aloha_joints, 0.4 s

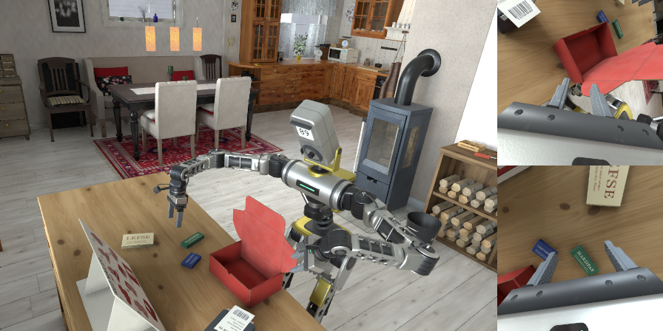R joints 84 60 -77 84 -95 87 36, 519 -361 956, 16 6 -99, -21 -97 -9, 88. L joints 74 70 -61 110 -61 76 -2, 409 204 1034, 7 -66 -75, -66 -59 46, 39. Torso joints 387. Base. Camera 1201 771 1795, -64 -66 -40, -74 67 6
[1.287, 1.230, -1.060, 1.922, -1.065, 1.320, -0.027, 0.35, 1.465, 1.047, -1.348, 1.472, -1.650, 1.523, 0.635, 0.80, 0.387, 0.000, 0.000, 0.000]

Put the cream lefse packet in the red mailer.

[1.206, 1.248, -0.930, 2.046, -0.906, 1.226, -0.600, 0.33, 1.461, 0.892, -1.419, 1.079, -1.866, 1.296, 0.647, 0.99, 0.387, 0.000, 0.000, 0.000]
